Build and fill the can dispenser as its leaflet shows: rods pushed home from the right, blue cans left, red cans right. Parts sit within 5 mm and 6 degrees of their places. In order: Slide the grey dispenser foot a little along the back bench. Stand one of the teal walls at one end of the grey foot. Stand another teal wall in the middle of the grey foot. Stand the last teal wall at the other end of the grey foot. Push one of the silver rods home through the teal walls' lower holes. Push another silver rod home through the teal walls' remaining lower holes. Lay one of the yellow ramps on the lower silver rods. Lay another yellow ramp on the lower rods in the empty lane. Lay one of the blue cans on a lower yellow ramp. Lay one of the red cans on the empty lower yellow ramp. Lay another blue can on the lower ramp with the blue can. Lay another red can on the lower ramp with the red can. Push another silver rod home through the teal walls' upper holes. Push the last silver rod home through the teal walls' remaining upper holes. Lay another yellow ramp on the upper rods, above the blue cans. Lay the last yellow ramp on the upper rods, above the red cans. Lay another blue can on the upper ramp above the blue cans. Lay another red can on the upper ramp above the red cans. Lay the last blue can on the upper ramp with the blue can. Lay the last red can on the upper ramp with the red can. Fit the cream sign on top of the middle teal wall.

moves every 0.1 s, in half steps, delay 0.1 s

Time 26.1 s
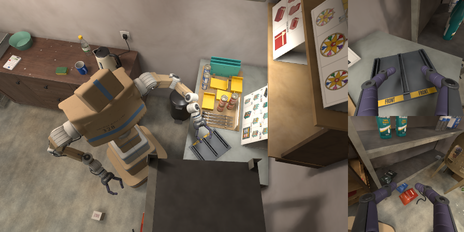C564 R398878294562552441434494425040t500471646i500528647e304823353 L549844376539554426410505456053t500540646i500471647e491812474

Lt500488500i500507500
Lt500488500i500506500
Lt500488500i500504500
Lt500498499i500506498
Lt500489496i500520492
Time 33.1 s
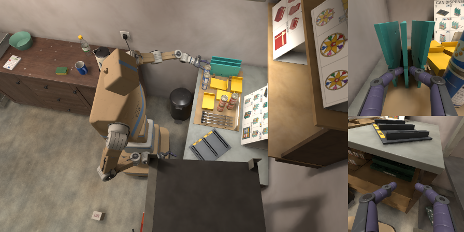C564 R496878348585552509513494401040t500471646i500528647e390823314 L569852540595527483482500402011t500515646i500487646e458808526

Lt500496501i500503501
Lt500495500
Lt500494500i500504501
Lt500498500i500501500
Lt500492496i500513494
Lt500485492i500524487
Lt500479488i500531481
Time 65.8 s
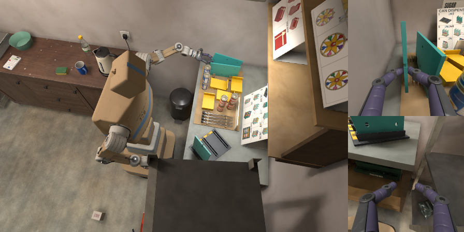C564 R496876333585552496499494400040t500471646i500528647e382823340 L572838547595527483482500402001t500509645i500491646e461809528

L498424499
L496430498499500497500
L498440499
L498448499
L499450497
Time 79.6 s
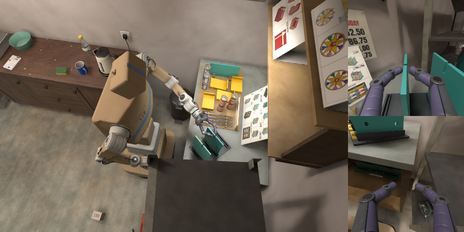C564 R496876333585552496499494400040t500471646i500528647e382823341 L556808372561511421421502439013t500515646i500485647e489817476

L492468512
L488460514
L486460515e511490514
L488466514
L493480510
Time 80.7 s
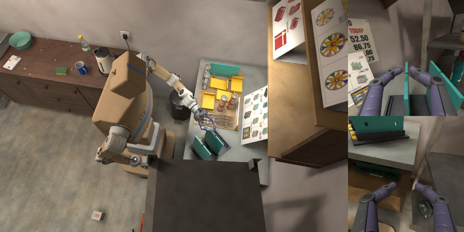C564 R496876333585552496499494400040t500471646i500528647e382823341 L553798376561511421421502439014t500516646i500485646e491815480

L547478557512482490500
L557476573513478491500
L557478582513474491500e514482534
L554484589513472493500e510484538
L546488595513472497500e504488540
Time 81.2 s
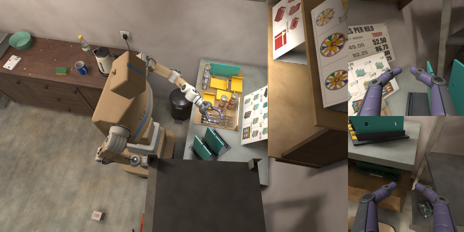C564 R496876333585552496499494400040t500471646i500528647e382823341 L566794391574513433432514428017t500517646i500483646e494811486

L539492600512470499500e500490540
L531496603510470503500
L524500604511470505500
L519504606510470507500
L517506605509470509500e492492538
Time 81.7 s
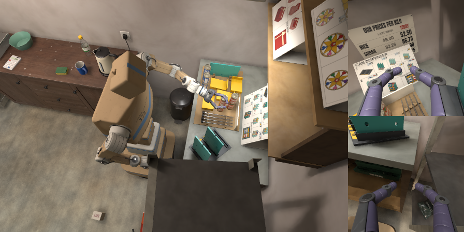C564 R496876333585552496499494400040t500471646i500528647e382823341 L577793418588519456453522415017t500517646i500483646e493809497

L514508606509472513500e491492536
L512510605508472515500
L512512605507472517500
L514514606506472519500
L518518603507472521500
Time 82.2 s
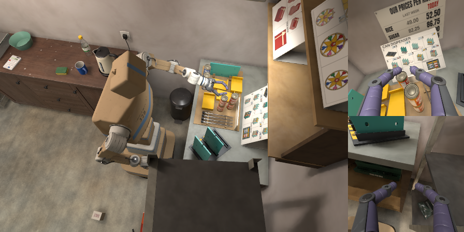C564 R496876333585552496499494400040t500471646i500528647e382823340 L581796447593532481473524407017t500517646i500483646e490809504

L522522603505472525500
L526524600504474527500
L527526598503476530500
L524530599502478532500
L519530597500480531500
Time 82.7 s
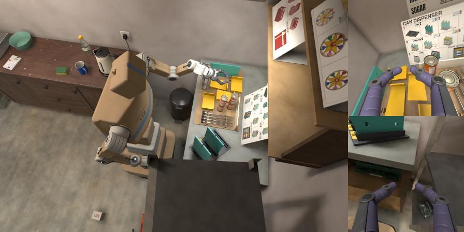C564 R496876333585552496499494400040t500471646i500528647e382823341 L587803475585553503489524403017t500517646i500483646e491813491

L508526600497484528500
L497520604493488523500
L487516607490494520500e527470500
L482514607489498517500
L483514606487504518500
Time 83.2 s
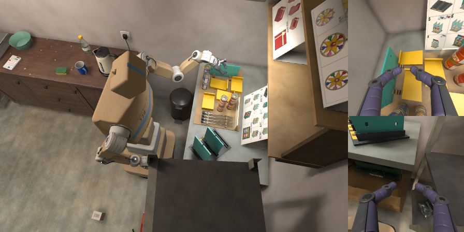C564 R496876333585552496499494400040t500471646i500528647e382823341 L589812502569571509495517402017t500517646i500483646e498807488

L487514601485510521500
L499512578487514522500
L509510558488514523500
L511508537493510519500
L507504521498506513500
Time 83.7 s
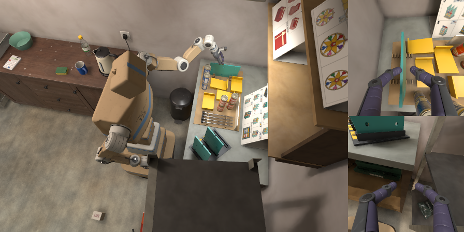C564 R496876333585552496499494400040t500471646i500528647e382823341 L588817525555584493484502401017t500517646i500483646e505791501

L503500508501502507500
hold
L496496498
hold
L496500498
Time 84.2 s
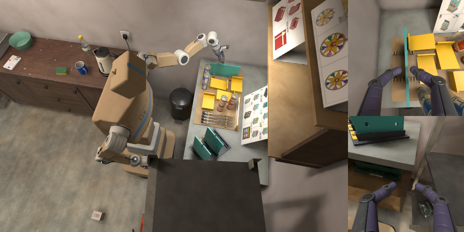C564 R496876333585552496499494400040t500471646i500528647e382823340 L589818528549587491481500402017t500517646i500483646e505785506

L496514498
L495528497
L493536496
L493538496
L495532497
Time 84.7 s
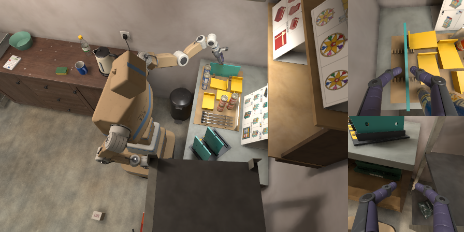C564 R496876333585552496499494400040t500471646i500528647e382823341 L588824528549587491481500402017t500517646i500483646e504788506

L496524498
L496520498
L496518498
L496510498
hold
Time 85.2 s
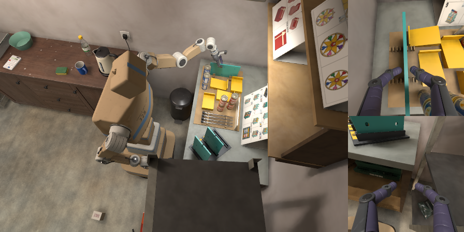C564 R496876333585552496499494400040t500471646i500528647e382823341 L588832528549587491481500402017t500517646i500483646e502792507

hold
hold
hold
L497494496
L498494495498500499500
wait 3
Lt500494500i500504500
hold
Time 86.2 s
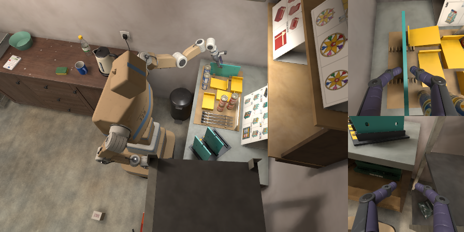C564 R496876333585552496499494400040t500471646i500528647e382823341 L588832528549587490481499402017t500517646i500483646e502792506

Lt500494500i500504500
Lt500494500i500505500
Lt500494500
Lt500499499i500501499
L496496498t500495497i500509496
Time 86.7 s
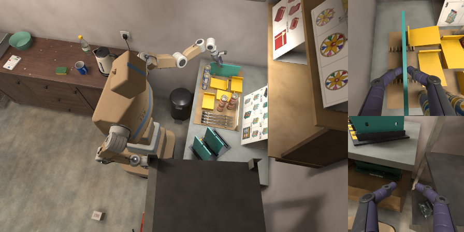C564 R496876333585552496499494400040t500471646i500528647e382823341 L588832528549587490481499402005t500509647i500487647e502792506

Lt500490495i500516493
Lt500487494i500519491
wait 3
L494492499
L489490499e498500504
L480490499e495506502
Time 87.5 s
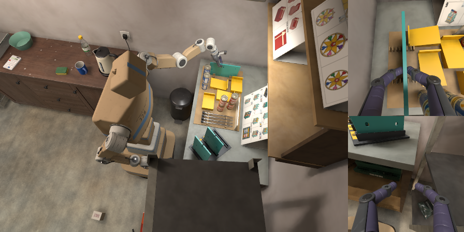C564 R496876333585552496499494400040t500471646i500528647e382823340 L588832528549587490481499402002t500508646i500489646e502792506

L471492504
L471496504
L476500504
L484500501
hold
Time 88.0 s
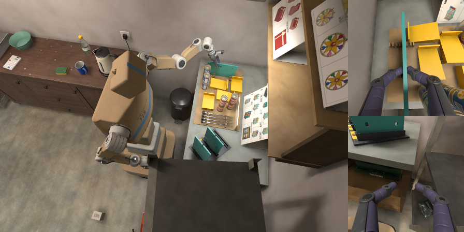C564 R496876333585552496499494400040t500471646i500528647e382823340 L582832529549586490481500402002t500508646i500489646e501795505

hold
hold
Lt500494497i500510496
L496496498t500499500i500501500
Lt500502500i500498500
Lt500504500i500496500
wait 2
Lt500503500i500501500
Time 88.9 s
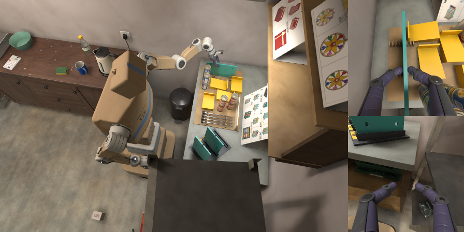C564 R496876333585552496499494400040t500471646i500528647e382823340 L582832529549587490481499402010t500512646i500485646e500796505

Li500501500
Lt500502500
hold
L498486499
L498468499i500499500
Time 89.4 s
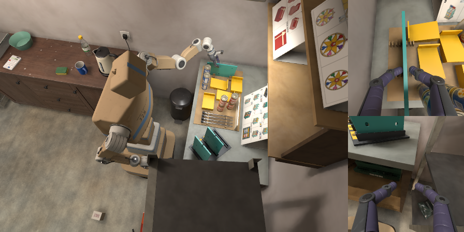C564 R496876333585552496499494400040t500471646i500528647e382823340 L582832529549587490481499402013t500515646i500486646e500796505

L497452496
L497442496503498499500
L495442497507494495500
L491450496513488487500
L489460495519480480500
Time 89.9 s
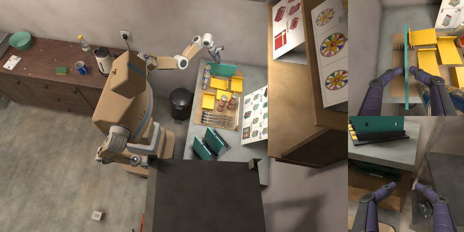C564 R496876333585552496499494400040t500471646i500528647e382823340 L582820529552585495484503401014t500515646i500485646e504792502

L490468497521478479500
L498476504520476479500
L508484511518474478500
L522500522512474477500
L539518538505474476500
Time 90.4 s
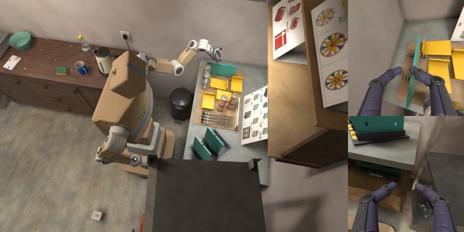C564 R496876333585552496499494400040t500471646i500528647e382823341 L582813531565573522508521403014t500515646i500485646e497804499

L526524560501478471500
L487512574501488467500e428520564
L445492564504500466500e410540542
L412482546505510467500e394552523
L395488521509516469500
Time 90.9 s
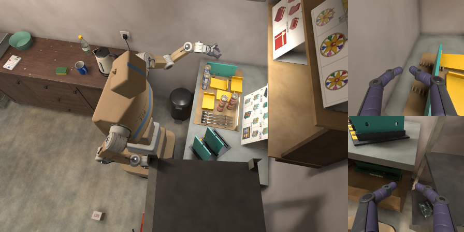C564 R496876333585552496499494400040t500471646i500528647e382823340 L581816546579554531524519405014t500515646i500485646e479810516

L388504504511518470500
L393526491511518470500
L403546480507520472500
L415562473504520475500
L428574469499522479500
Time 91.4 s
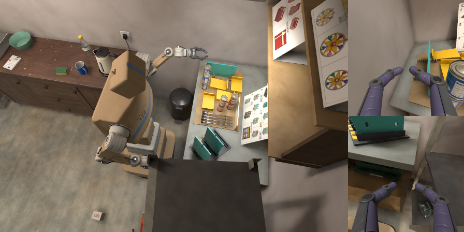C564 R496876333585552496499494400040t500471646i500528647e382823340 L554821544594529519513520403014t500515646i500485646e446824511

L449584468493526487500
L473584469486530497500
L494572477480528504500
L506558483479524507500
L511542487482520509500
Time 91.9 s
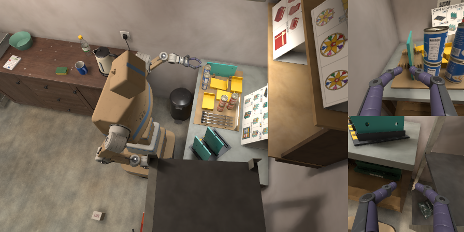C564 R496876333585552496499494400040t500471646i500528647e382823341 L546842537597524493491509401014t500515646i500485646e434825508

L511526492487514507500
L508516493493508505500
hold
hold
hold
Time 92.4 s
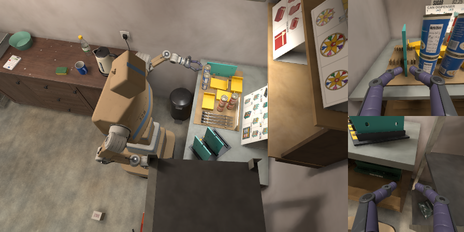C564 R496876333585552496499494400040t500471646i500528647e382823340 L548848535595527483482500402014t500515646i500485646e439822514

L513502497500502500500
L530508495
L539512493
L539512493
L532508494
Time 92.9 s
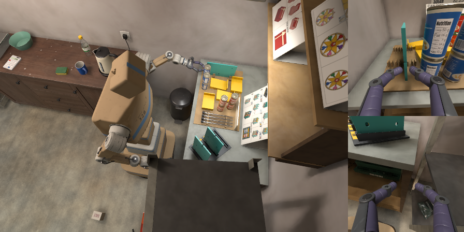C564 R496876333585552496499494400040t500471646i500528647e382823341 L555850534595527482481500402014t500515646i500485646e444822515

L523504494
L518502496
L515500496
hold
L502498496
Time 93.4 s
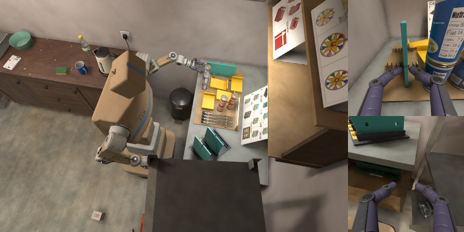C564 R496876333585552496499494400040t500471646i500528647e382823340 L561852533595527482481500402014t500515646i500485646e450821515

hold
hold
Lt500495500i500504500
hold
Lt500495500i500504500
Lt500494500i500504500
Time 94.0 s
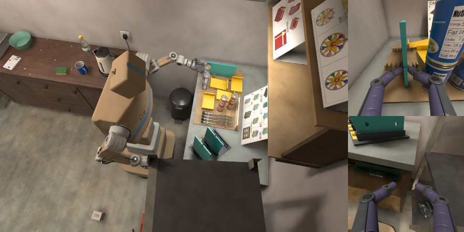C564 R496876333585552496499494400040t500471646i500528647e382823340 L561852533594527482481500402007t500511646i500488646e451821515

Lt500499500i500502500
Lt500492496i500511495
Lt500485491i500522488
L498496499t500479488i500530482
hold
Li500529484
L496492498
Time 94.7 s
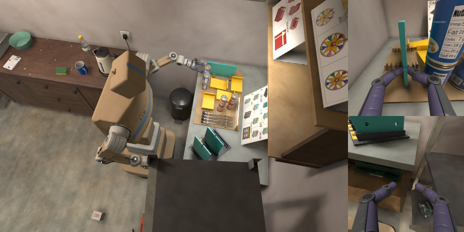C564 R496876333585552496499494400040t500471646i500528647e382823340 L561852533594528482481500402002t500508645i500490646e451821515

L498476499
L498456499
L498440499
L496432498501502498500
L496426498
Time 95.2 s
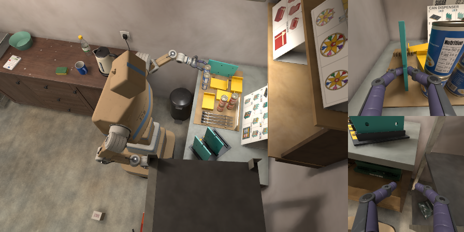C564 R496876333585552496499494400040t500471646i500528647e382823340 L561844533594528482481500402001t500508645i500490646e449821516

L498422499499500497500
L499420497
L498426499
L498432499
L496446498
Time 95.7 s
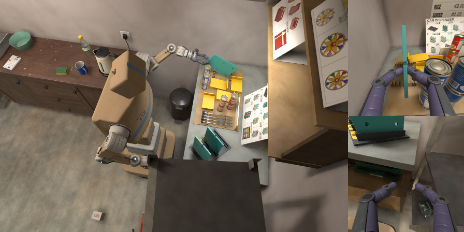C564 R496876333585552496499494400040t500471646i500528647e382823340 L561825533595527482481500402001t500508645i500490646e449819519

L498448499
L498450499499500497500
L497452496
L497450496499502497500
L498444499
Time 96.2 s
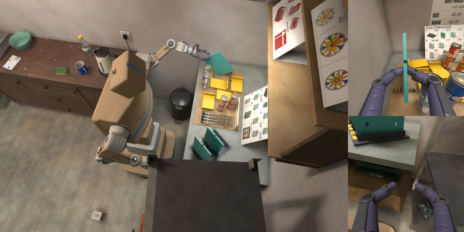C564 R496876333585552496499494400040t500471646i500528647e382823340 L561813533595526482481500402001t500508645i500491646e451816523

L498432499
L496418498499500497500
L496406498
L496406498
L498412499501500498500
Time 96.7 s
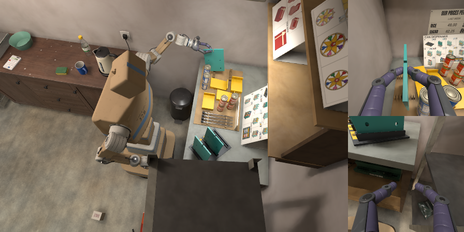C564 R496876333585552496499494400040t500471646i500528647e382823340 L561793533595525481481500402001t500508645i500490646e454809530

L498432499
L499452497
L497474496
hold
L496496498
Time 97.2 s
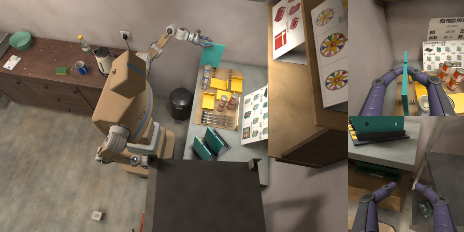C564 R496876333585552496499494400040t500471646i500528647e382823340 L561781533595525482481500402001t500508645i500490646e458800536

hold
L501492498501502498500t500478487i500533478
L518482491499506493500t500474484i500538473
L539470484500512487500t500473483i500539472
L561460477501518480500
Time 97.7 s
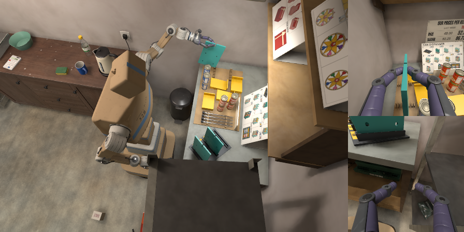C564 R496876333585552496499494400040t500471646i500528647e382823340 L564779532595521478478500402001t500508645i500490646e459800536

L574454468498522477500
L575454448496524478500
L564456429495524479500
L545460411493522483500
L530464396492520489500
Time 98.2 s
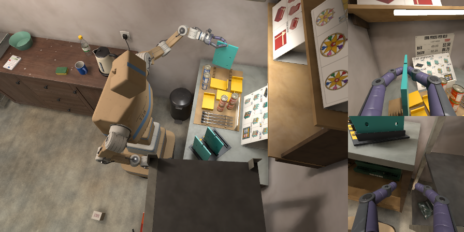C564 R496876333585552496499494400040t500471646i500528647e382823340 L582769519591504459459503409001t500508645i500490646e473794534

L520466389495520493500
L517466390496518494500
L516466392498518495500
L515466394500518496500
L517466390501518494500
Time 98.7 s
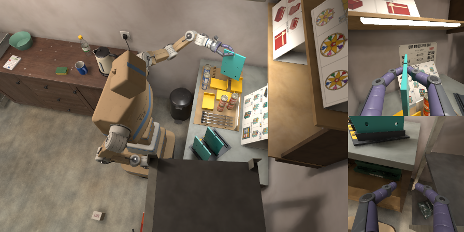C564 R496876333585552496499494400040t500471646i500528647e382823340 L589761491583498445445503417001t500508645i500490646e485794526

L516468387503518495500
L515470389502516496500
L513474390504514497500
L510480386504512500500
L507486387504508502500
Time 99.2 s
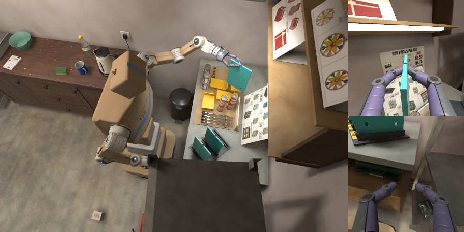C564 R496876333585552496499494400040t500471646i500528647e382823341 L593754462574497433434506426001t500508645i500490646e498790514

L505492384504506502500
L501498386504506502500
L498506387504506504500
L494512387504504506500t500474484i500540471
L490522390503502508500
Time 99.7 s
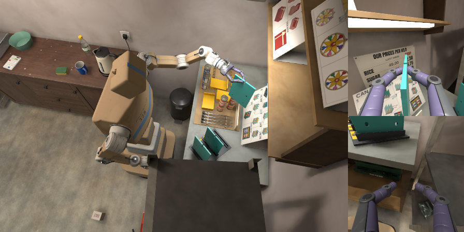C564 R496876333585552496499494400040t500471646i500528647e382823341 L595755432570502429429507430001t500508645i500490646e507789499

L484530394503504508500
L478540397504504506500
L473550406502504505500
L467560414502506505500e487532460
L463566421502506505500e483534467
